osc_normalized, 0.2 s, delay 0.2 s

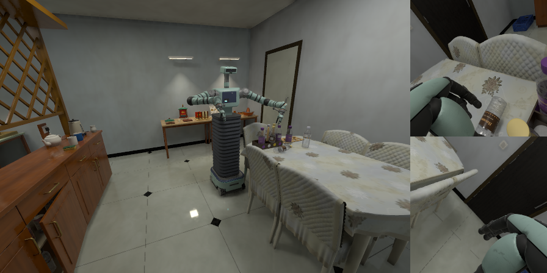R 468 -275 371, -1 0 -100, 100 0 -1, 81, tips 13 -10 103, 18 89 104, 3 90 105. L 513 342 277, -17 -24 -96, -91 42 6, 31, tips 13 -9 104, 13 -69 105, 5 -37 62. Base. Camera 1753 -873 675, -90 29 -31, 32 95 -4

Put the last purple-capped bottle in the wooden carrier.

[0.000, 0.000, 0.000, 0.000, 0.000, 0.000, -1.00, 0.000, 0.000, 0.000, 0.000, 0.000, 0.000, 0.000, 0.000, 0.000, 0.048, 0.273, -0.026, 0.121, -0.054, 0.158, 0.22, 0.000, 0.000, 0.000, 0.000, 0.000, 0.000, 0.000, 0.000, 0.000, 0.000, 0.000, 0.000]
